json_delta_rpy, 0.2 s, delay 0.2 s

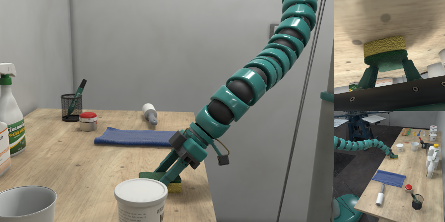R 833 -110 28, 58 -35 -74, 52 85 0, 47. Camera 1383 473 395, -67 -70 -24, -72 69 2

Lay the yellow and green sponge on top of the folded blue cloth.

{"arm": {"position": {"x": -7.0, "y": -9.7, "z": 15.8}, "rotation": {"roll": 0.1, "pitch": 0.1, "yaw": -0.7}, "grip": 0.40}}
